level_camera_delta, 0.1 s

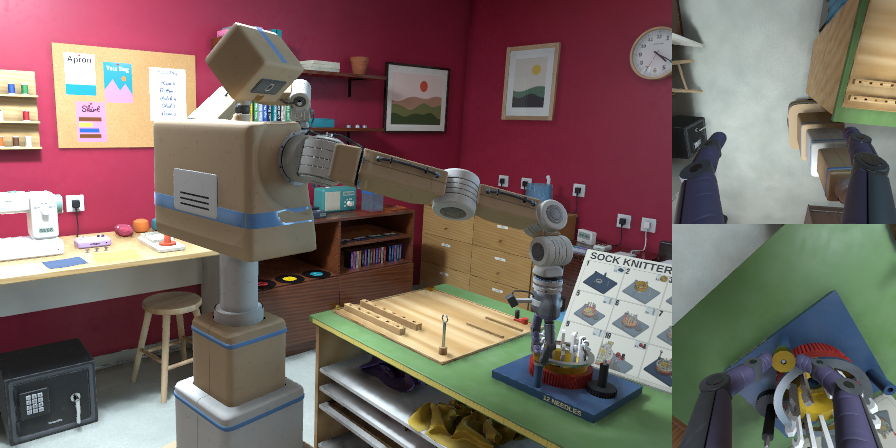R 466 502 1149, 0 100 0, 3 0 100, 22, tips 0 -20 146, 0 19 146. L -119 217 1885, 0 100 0, 71 0 -71, 126, tips 0 75 146, 0 -74 147. Base. Camera 1380, 0 19 98, 100 -2 0

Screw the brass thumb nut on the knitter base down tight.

R500501500500501500510t500491500i500509500 L500500500 B500500500
